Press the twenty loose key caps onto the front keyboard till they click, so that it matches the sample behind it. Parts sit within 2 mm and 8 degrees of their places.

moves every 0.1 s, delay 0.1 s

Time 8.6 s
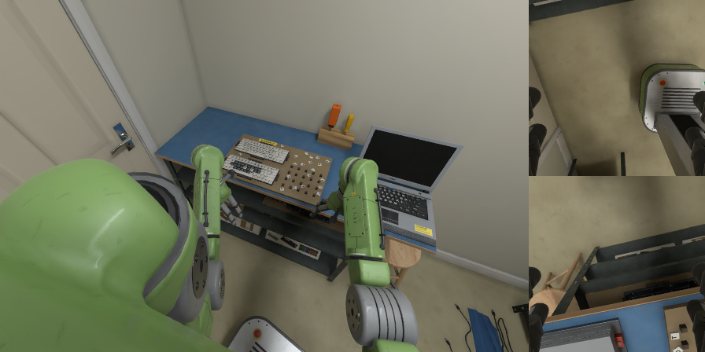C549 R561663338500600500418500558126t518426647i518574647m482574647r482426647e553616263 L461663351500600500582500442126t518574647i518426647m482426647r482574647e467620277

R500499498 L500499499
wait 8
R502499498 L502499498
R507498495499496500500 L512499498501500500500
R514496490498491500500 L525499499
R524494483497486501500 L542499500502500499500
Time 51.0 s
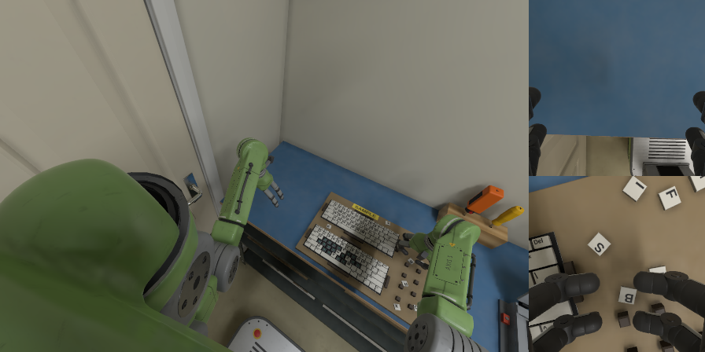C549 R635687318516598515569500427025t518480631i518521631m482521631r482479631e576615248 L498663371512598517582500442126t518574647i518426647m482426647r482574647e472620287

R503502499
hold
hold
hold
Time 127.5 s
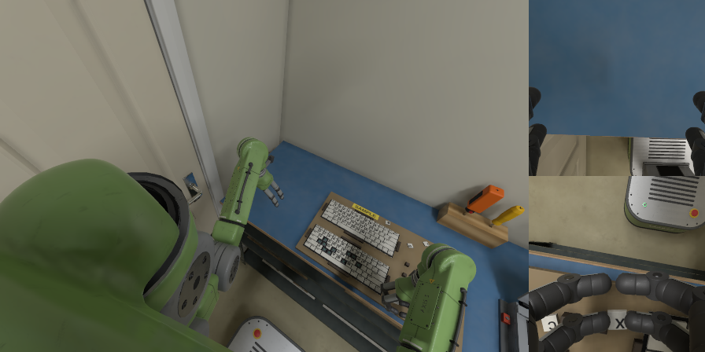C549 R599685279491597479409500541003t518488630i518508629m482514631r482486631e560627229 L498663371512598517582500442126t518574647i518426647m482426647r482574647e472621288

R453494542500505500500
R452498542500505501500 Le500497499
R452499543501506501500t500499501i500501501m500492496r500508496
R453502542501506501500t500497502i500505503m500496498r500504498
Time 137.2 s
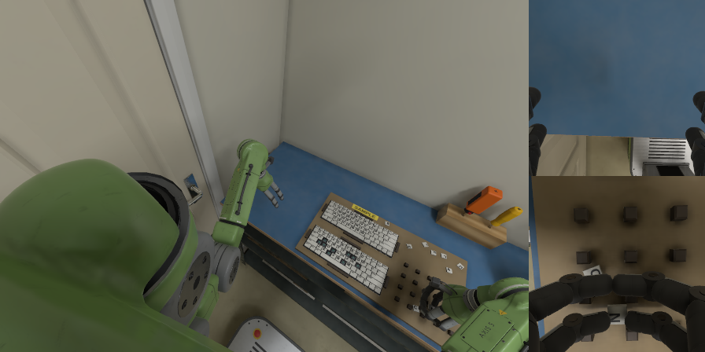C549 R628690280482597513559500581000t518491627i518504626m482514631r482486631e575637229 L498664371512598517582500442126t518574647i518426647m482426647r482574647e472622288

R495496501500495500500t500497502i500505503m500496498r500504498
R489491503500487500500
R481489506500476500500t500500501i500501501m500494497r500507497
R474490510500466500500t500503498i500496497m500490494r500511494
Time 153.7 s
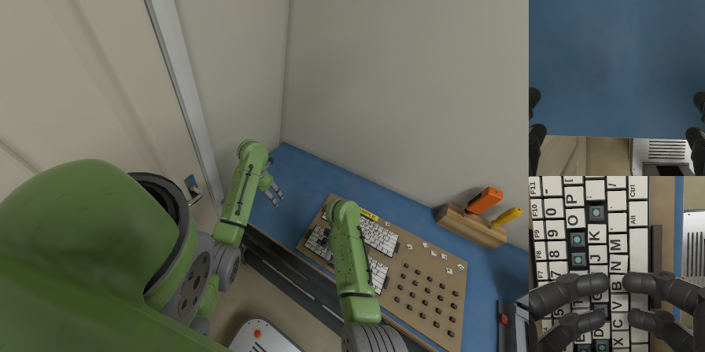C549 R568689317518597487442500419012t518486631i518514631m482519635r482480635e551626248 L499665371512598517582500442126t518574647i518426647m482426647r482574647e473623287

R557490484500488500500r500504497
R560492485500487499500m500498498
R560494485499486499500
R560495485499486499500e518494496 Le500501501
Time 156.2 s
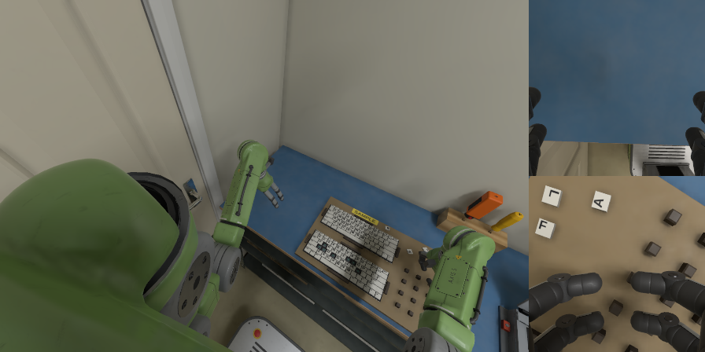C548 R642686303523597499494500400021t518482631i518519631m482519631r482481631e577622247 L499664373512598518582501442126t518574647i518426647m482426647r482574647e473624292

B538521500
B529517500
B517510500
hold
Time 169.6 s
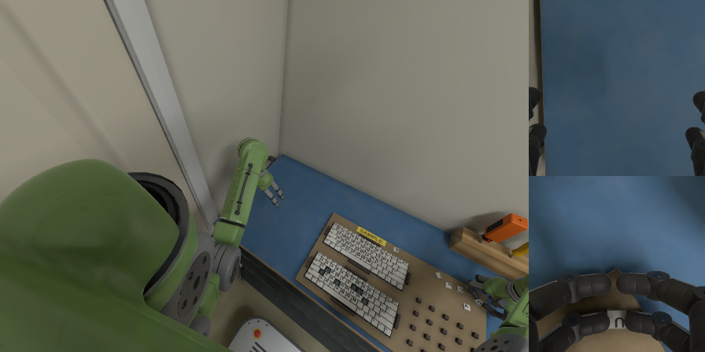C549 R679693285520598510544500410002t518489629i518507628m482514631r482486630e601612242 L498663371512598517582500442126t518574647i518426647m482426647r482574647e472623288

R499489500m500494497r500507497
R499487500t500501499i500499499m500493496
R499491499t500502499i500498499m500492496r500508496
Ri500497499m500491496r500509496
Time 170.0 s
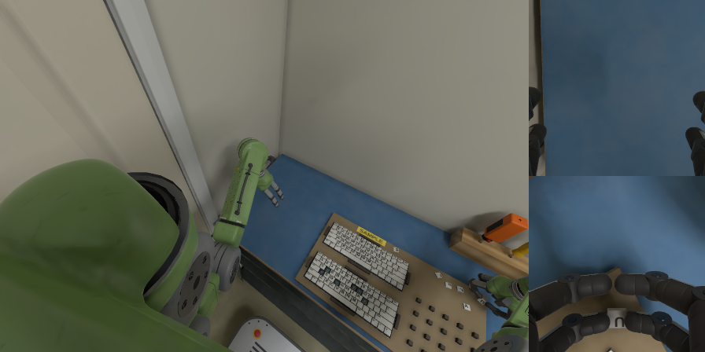C549 R678690285520597510544500410001t518489628i518506628m482513631r482486631e600611241 L498663371512598517582500442126t518574647i518426647m482426647r482574647e472623288

Rt500502499i500497499m500490495r500510495
Ri500497498r500511494
Rt500502499m500489494
Ri500498499
R498499500t500497502i500504503m500496498r500504498
Ri500505503
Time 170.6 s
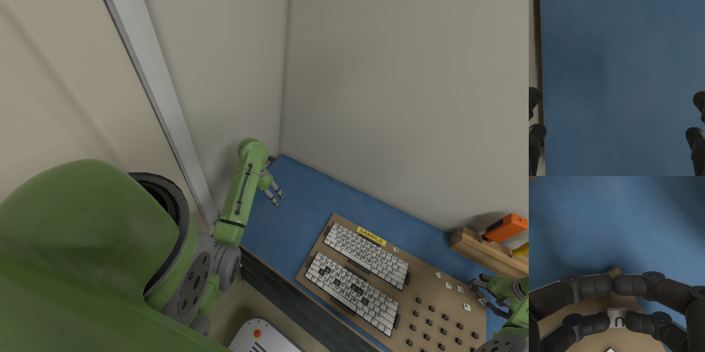C549 R679689285520597510544500410000t518491628i518504627m482513631r482486631e600611241 L498663371512598517582500442126t518574647i518426647m482426647r482574647e472623288

Ri500504502
R499498499t500502499i500498498m500492496r500508496
Rt500504497i500494496m500489494r500511494
hold
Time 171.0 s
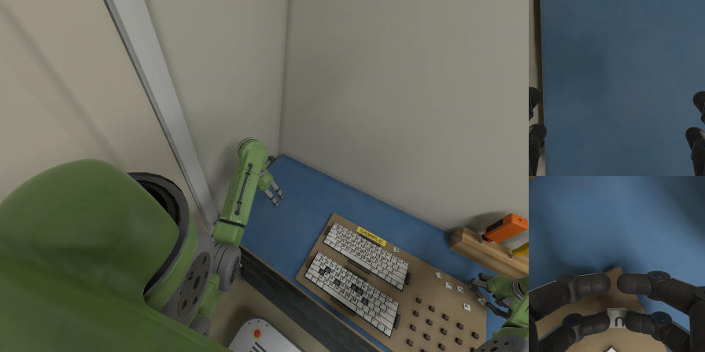C549 R678689285520597510544500410004t518488630i518508629m482513631r482486631e600611241 L498663371512598517582500442126t518574647i518426647m482426647r482574647e472623288

Rt500502499
Rt500500501i500500501m500491495r500509495
Rt500497502i500505503m500496498r500504498
R492495500500505500500
R483489500500513500500t500499500i500501500m500494497r500506497
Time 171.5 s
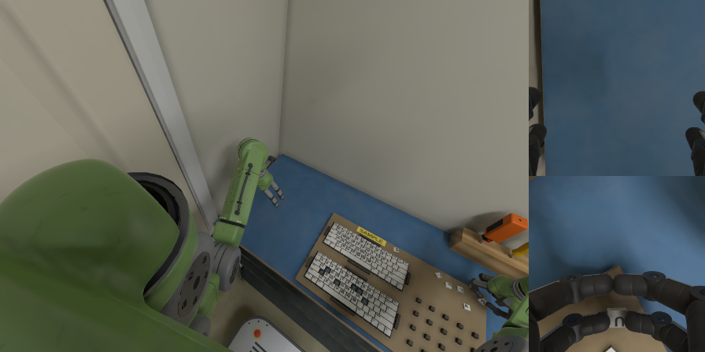C549 R678689285520597510544500410000t518491628i518505627m482513631r482486631e600611241 L498663371512598517582500442126t518574647i518426647m482426647r482574647e472623288

R469488499500523500500t500503498i500496497m500490494r500510494
R456488498500533500500t500504498i500494496m500489494r500511494
R449491498500539500500
R447493499499540500500i500497499
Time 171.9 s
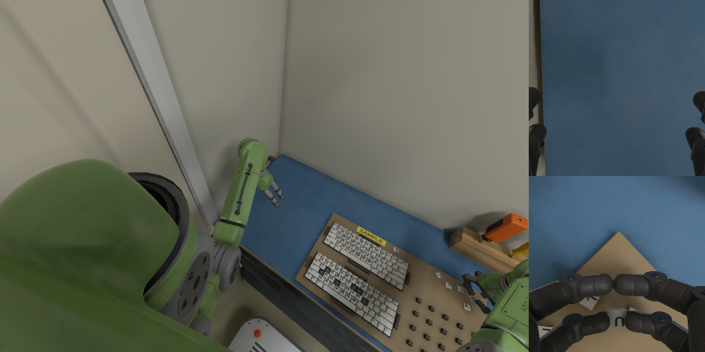C549 R666685285522597504513501401000t518491628i518505627m482513631r482486631e588616239 L498663371512598517582500442126t518574647i518426647m482426647r482574647e472623288

R447496499499540501500t500499501i500501501m500493496r500508496
R447498499499540501500t500496502i500505503m500496498r500504498
R446499499499540501500
R445499500500540501500t500499500i500501501m500494497r500506497
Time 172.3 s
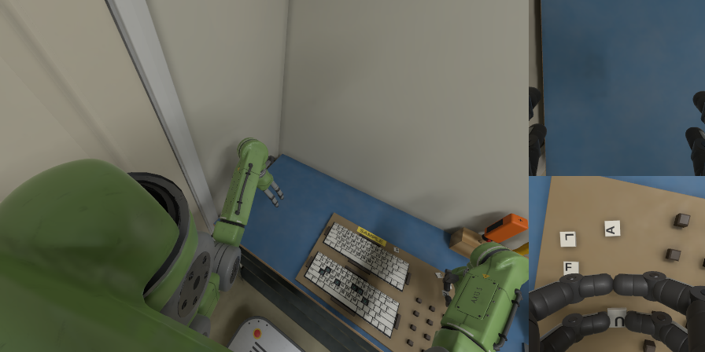C549 R644682284521597491455501411000t518490629i518506627m482514631r482486631e575620237 L498663371512598517582500442126t518574647i518426647m482426647r482574647e473623288

R443500500500541501500t500503498i500495498m500490495r500510495
R443501500499541501500t500505497i500493496m500489494r500511494
R443502502499540502500i500495497
R443502503500540502500t500502499
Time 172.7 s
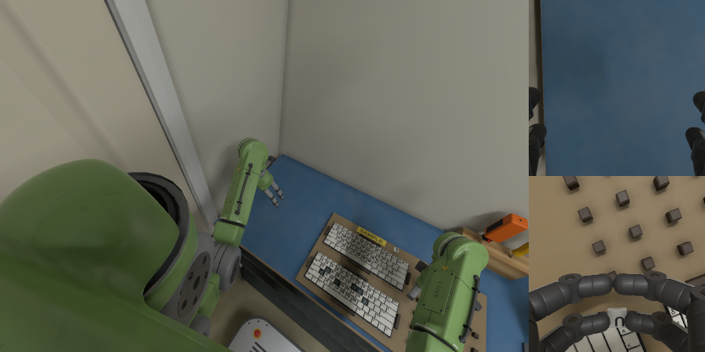C549 R620682284513597481412502452000t518491628i518504627m482514631r482486631e565623234 L498663371512598517582500442126t518574647i518426647m482426647r482574647e472623288

R442503504500540501500t500499501i500502501m500493496r500508496e486503495
R442505504500540501500t500496502i500505502m500496498r500504498e487504495
R442507504500540502500
R442509505500540502500t500499501i500501501m500494497r500506497
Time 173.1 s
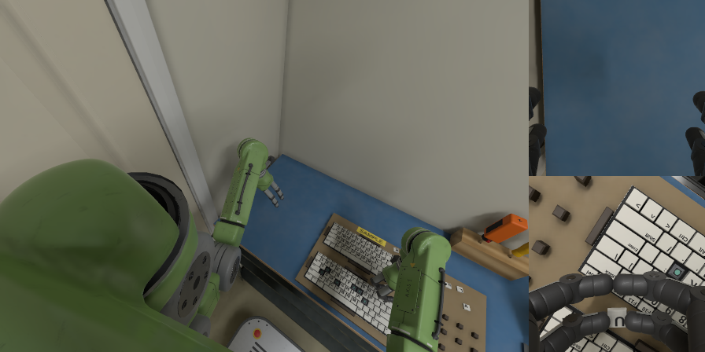C549 R598683286502598478400502501000t518491628i518505627m482514631r482486631e559625231 L498664371512598517582500442126t518574647i518426647m482426647r482574647e472623288

R452511505500534502500t500504499i500495498m500490495r500510495
R465513504500525501500t500505498i500494497m500489494r500511494
R480510502500515501500i500495497
R492504500i500498498
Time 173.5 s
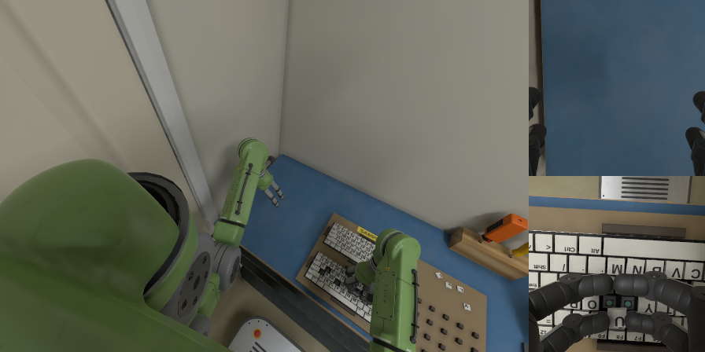C549 R576687288490598481414501552000t518490629i518505628m482514631r482486631e555631228 L499663371512598517582500442126t518574647i518426647m482426647r482574647e473623288

Rt500497501i500504502m500496498r500504498
hold
hold
Rt500501499i500498499m500492496r500508496
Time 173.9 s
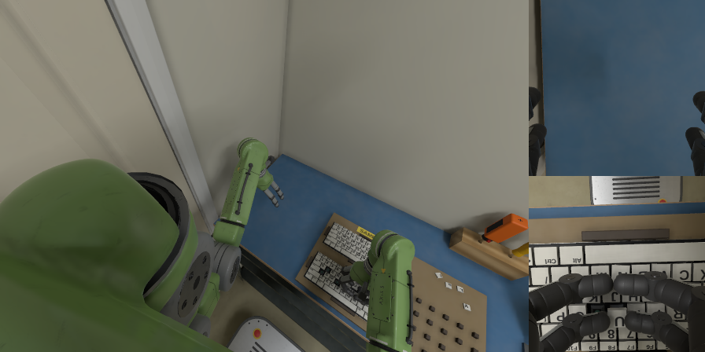C549 R572689288487597482419501559001t518489629i518507628m482514631r482486631e554632227 L499664371512598517582500442126t518574647i518426647m482426647r482574647e473623288

R500500499t500504498i500494497m500489494r500511494
R501500499
hold
Rt500499500i500501500m500492496r500508496
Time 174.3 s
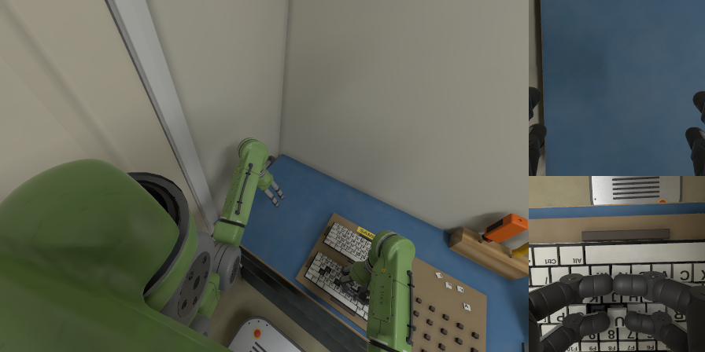C549 R573689288487597482419501559000t518491628i518505627m482514631r482486631e554632228 L499663371512598517582500442126t518574647i518426647m482426647r482574647e473623288

Rt500496502i500505502m500496498r500504498
hold
R500501499t500500501i500501501m500493497r500507497
R500504499t500504498i500495497m500490494r500510494
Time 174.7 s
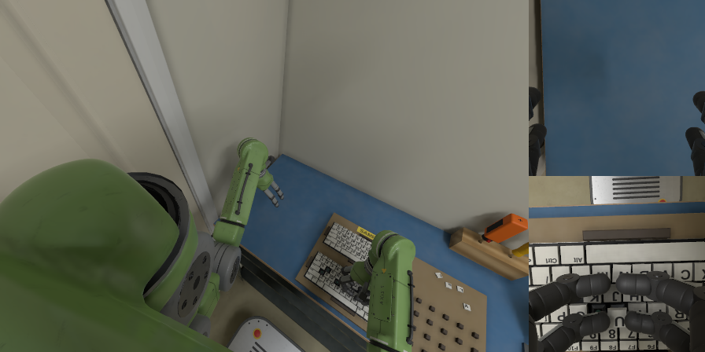C549 R573689288487597482419501559003t518488629i518507628m482514631r482486631e554632228 L499663371512598517582500442126t518574647i518426647m482426647r482574647e473623288

R500505499i500494497m500489494r500511494
R500504499t500500499i500500499m500493496r500507496
R500503499t500495502i500508503m500499499r500501499
Rt500493503i500511504m500502500r500498500
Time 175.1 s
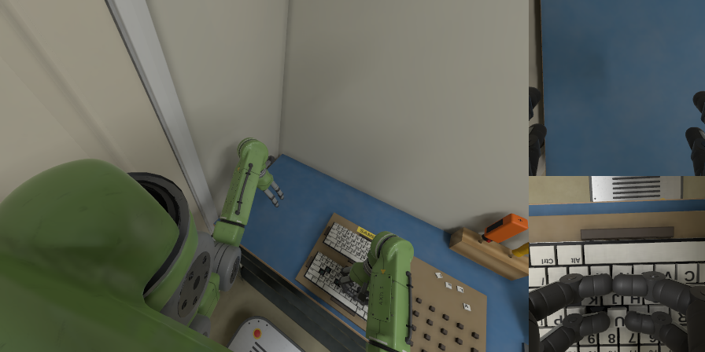C549 R573691288487597482419501559000t518491628i518505627m482514631r482486631e554633228 L499664371512598517582500442126t518574647i518426647m482426647r482574647e473623288

Rm500503500
Rm500503500
hold
R500497498i500501500
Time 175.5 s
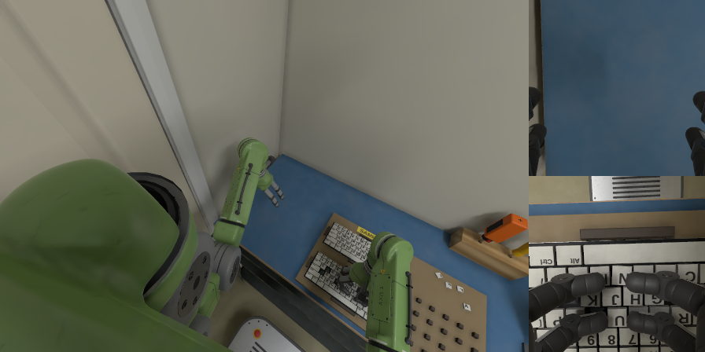C549 R573692289487597482419501559015t518484631i518515630m482516630r482484631e554633228 L499664371512598517582500442126t518574647i518426647m482426647r482574647e473623288

R499496498t500506500i500496500m500496500r500504500
R499496498i500495500m500495500r500505500
R499498499m500495500r500505500
R499500499t500500499i500499499m500499499r500502499
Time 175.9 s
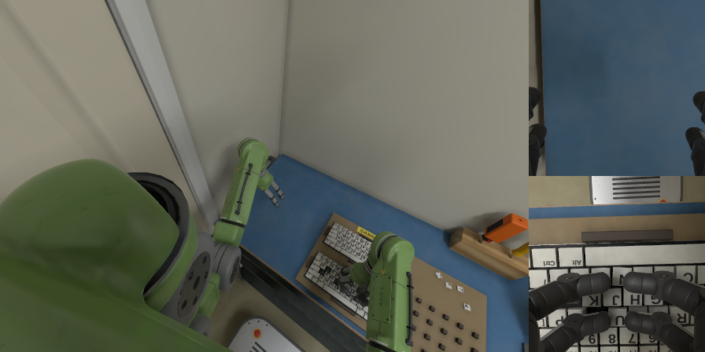C549 R573690288487597482419501559007t518489631i518512631m482513631r482488631e554633227 L499663371512598517582500442126t518574647i518426647m482426647r482574647e473623288

R499502499t500502498i500496498m500496498r500505497
R500505499t500499500i500500501m500499500r500501500
R500507499t500501499i500496499m500496499r500504499
R500508498t500504498i500493497m500493497r500506497
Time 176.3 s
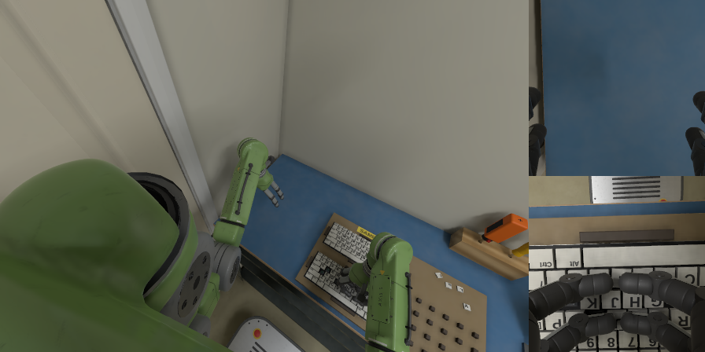C549 R572692288487598482419501559004t518490630i518510630m482510629r482491629e554633227 L499664371512598517582500442126t518574647i518426647m482426647r482574647e473623288

R499510497t500506497i500491495m500492496r500508496
Rt500499501i500503501m500502503r500497503
Ri500505503m500504505r500495505
Rt500498502m500505506r500494506
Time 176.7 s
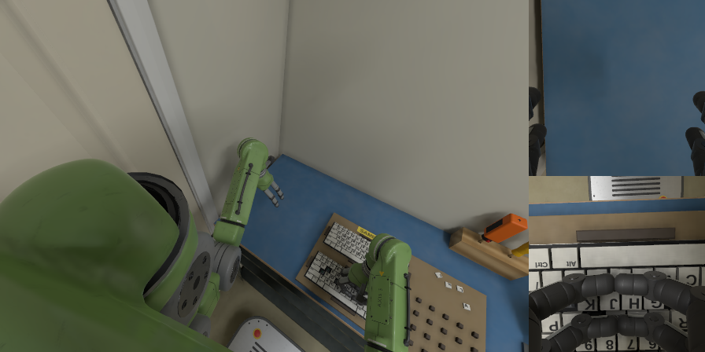C549 R573693289488598483419500559000t518492629i518507629m482507627r482494626e554634227 L499664371512598517582500442126t518574647i518426647m482426647r482574647e473623289

Rm500506506r500493506
Rm500507507r500492507
Rm500507508r500492508
R500504496m500508508r500491508
R500496496m500509508r500490508
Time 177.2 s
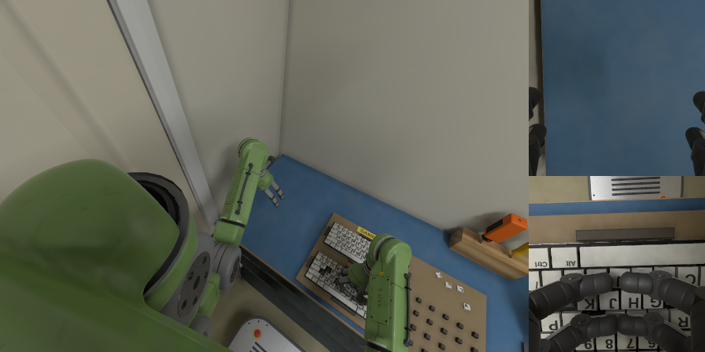C549 R573693289488598483419500559003t518490631i518510631m482506628r482493627e554634227 L499664371512598517582500442126t518574647i518426647m482426647r482574647e473623289

R503488497498499502500t500496500i500504500m500514507r500486507
R514484499499494501500t500490501i500509500m500519504r500482504
R529483501499488500500t500489500i500511500m500511498r500490498
R545486503499481500500m500503496r500497496
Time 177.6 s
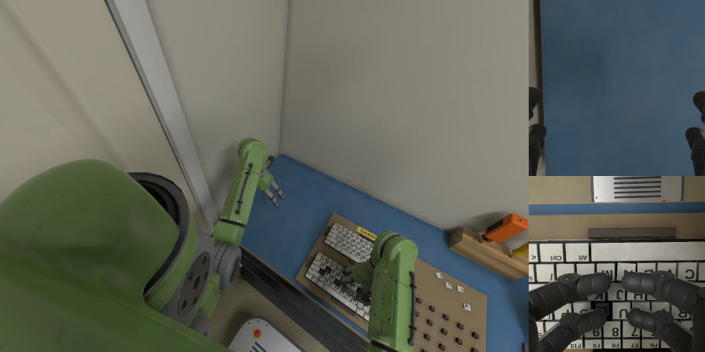C549 R574689288487598482418500558007t518488631i518512631m482516635r482483635e554631228 L499664371512598517582500442126t518574647i518426647m482426647r482574647e473623288

R558489506500476500500m500498496r500502496
R564493506500474500500r500503498
R565495507500474499500
R564496507500474499500
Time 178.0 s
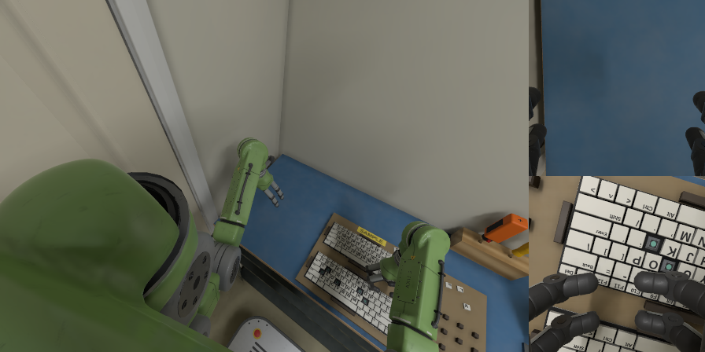C549 R598684291493597478403499526027t518479631i518521631m482522631r482478631e564625238 L499663371512598517582500442126t518574647i518426647m482426647r482574647e473623289

R564498507501474499500
R564500507501474498500
R564502507501474498500
R564505508501474498500
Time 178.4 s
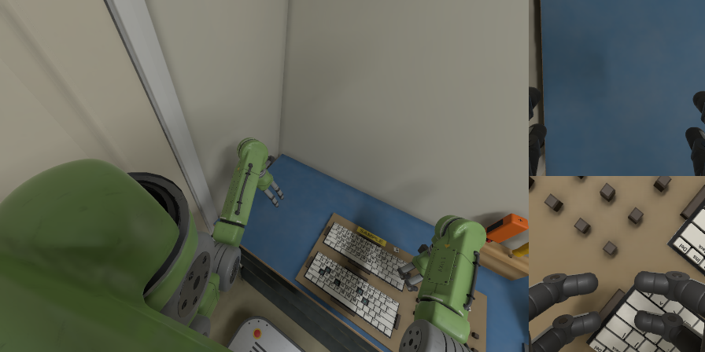C549 R626683294502597477401499488027t518479631i518522631m482522631r482479631e577619248 L498663371512598517582500442126t518574647i518426647m482426647r482574647e472623288

R559508509501475498500
R546510507501480499500
R530510505502487499500
R514506502502494498500
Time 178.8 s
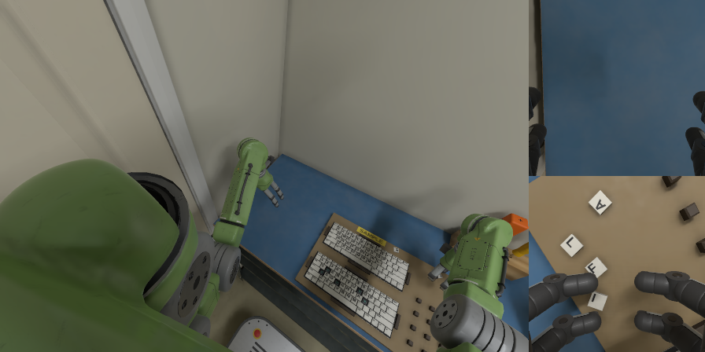C549 R651687297509597478411498455027t518479631i518522631m482522631r482479631e592611256 L498663371512598517582500442126t518574647i518426647m482426647r482574647e472623288

hold
hold
hold
R499500500
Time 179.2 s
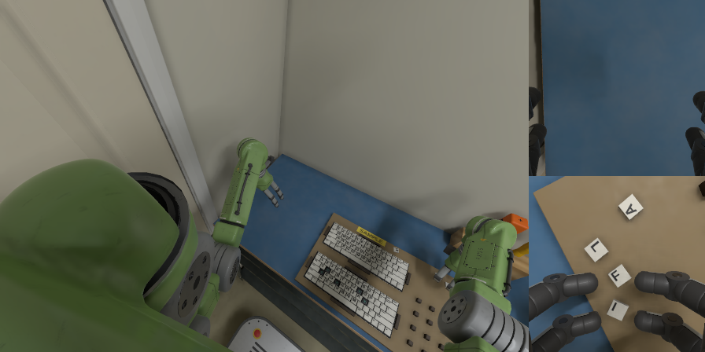C549 R655688298511597480414500450027t518479631i518522631m482522631r482479631e594611257 L498663371512598517582500442126t518574647i518426647m482426647r482574647e472623288

R499501500
R499504500500504500500
R498509499500509500500
R498510499500508500500
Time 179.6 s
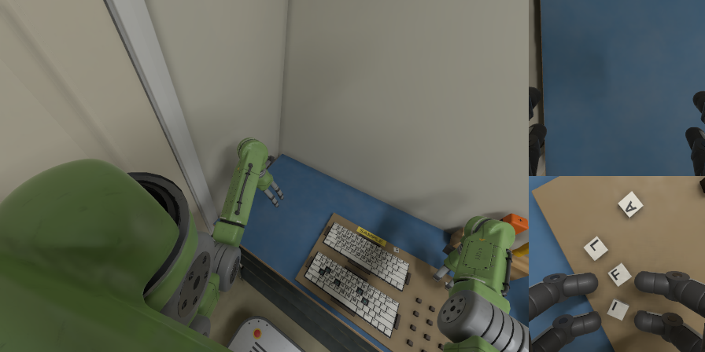C549 R655689298511597480412500452027t518479631i518522631m482522631r482479631e594611257 L498663371512598517582500442126t518574647i518426647m482426647r482574647e472623288

R498508499500504500500t500501500i500498500m500498500r500502500
R498504499t500505500i500495500m500494500r500506500
R499502498i500495500
Rt500504500i500495500m500494500r500506500
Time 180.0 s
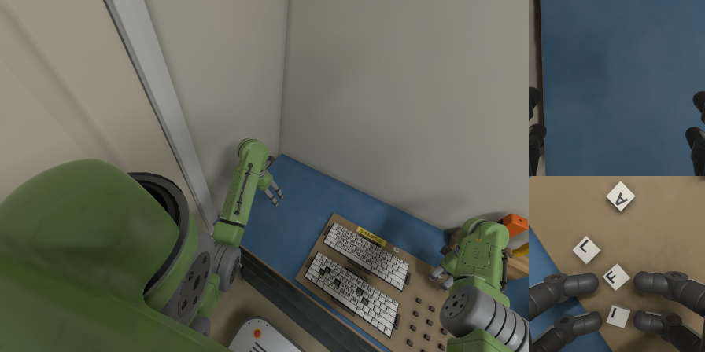C549 R654693298509597479409500459024t518480631i518520631m482520631r482481631e596610259 L498663371512598517582500442126t518574647i518426647m482426647r482574647e472623288

R499500499t500503500i500495500m500494500r500506500
Ri500495500m500494500r500506500
Rt500503500i500495500m500499500r500501500
Rt500504500i500496500r500500499
